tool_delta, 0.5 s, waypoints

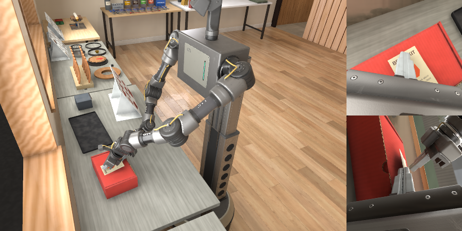R -264 1028 1039, -42 11 -90, -12 -99 -7, 0. L -340 1017 967, -56 82 10, 18 0 98, 0. Base. Camera 1125, 1 57 82, 100 -3 0

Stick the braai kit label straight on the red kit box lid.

R501505500500498499517 L491501514501499500501 B500500500
